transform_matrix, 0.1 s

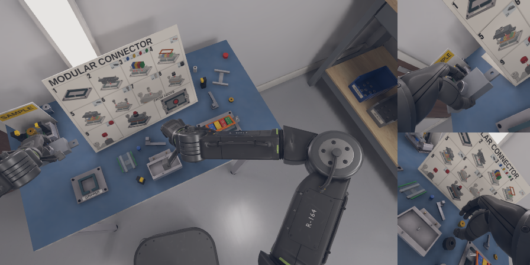R 499 -89 977, 0 0 -100, 92 40 0, 30, tips 13 18 104, 20 61 105, 5 60 105, -8 34 56, -18 33 50. L 526 277 978, 0 0 -100, -95 -32 0, 41, tips 13 -13 104, 20 -66 105, 5 -66 105, -8 -35 48, -18 -35 43. Base. Camera 243 -94 1711, 34 -11 -94, -19 -98 4
right matrix: -0.401 0.916 0.002 0.499 0.916 0.401 -0.005 -0.089 -0.005 0.000 -1.000 0.977; gripper: 0.030; thumb: 0.013 0.018 0.104; index: 0.020 0.061 0.105; middle: 0.005 0.060 0.105; ring: -0.008 0.034 0.056; little: -0.018 0.033 0.050
left matrix: 0.322 -0.947 0.002 0.526 -0.947 -0.322 -0.005 0.277 0.005 -0.001 -1.000 0.978; gripper: 0.041; thumb: 0.013 -0.013 0.104; index: 0.020 -0.066 0.105; middle: 0.005 -0.066 0.105; ring: -0.008 -0.035 0.048; little: -0.018 -0.035 0.043
base: 0.000 0.000 0.000

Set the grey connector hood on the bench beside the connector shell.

right matrix: -0.401 0.916 0.002 0.499 0.916 0.401 -0.004 -0.089 -0.004 0.000 -1.000 0.978; ring: -0.008 0.034 0.055; little: -0.017 0.033 0.050
left matrix: 0.411 -0.912 0.002 0.525 -0.911 -0.411 -0.005 0.229 0.005 0.001 -1.000 0.985; gripper: 0.026; thumb: 0.014 -0.034 0.100; index: 0.019 -0.056 0.103; middle: 0.005 -0.057 0.103; ring: -0.008 -0.035 0.047
